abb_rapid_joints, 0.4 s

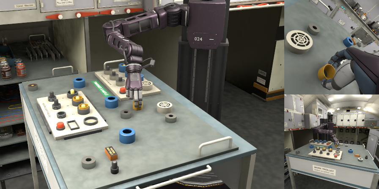R joints 69 62 -76 100 61 -54 32, 548 -257 841, 0 0 -100, 98 20 0, 39, tips 13 14 104, 20 65 105, 5 66 105, -8 33 56, -18 33 50. Torso joints 586. Base. Camera 1794 -53 1438, -90 -13 -41, -15 99 0
MoveAbsJ [68.6,62.0,-76.2,99.9,60.9,-53.7,31.9], vmax, fine, tool0;
g_MoveTo 39.2;
Set_thumb [13.0,13.9,104.2];
Set_index [19.7,65.4,105.2];
Set_middle [4.9,65.9,105.0];
Set_ring [-8.0,33.5,55.5];
Set_little [-17.9,33.0,50.0];
Set_torso [585.7];
Set_base [0.0,0.0,0.0];

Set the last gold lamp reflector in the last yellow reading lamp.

MoveAbsJ [68.5,62.0,-76.3,100.0,60.6,-53.7,32.1], vmax, fine, tool0;
g_MoveTo 31.7;
Set_thumb [13.0,14.7,104.3];
Set_index [19.8,63.5,105.3];
Set_middle [4.9,57.8,105.1];
Set_ring [-8.0,33.5,55.6];
Set_little [-17.5,32.9,49.6];
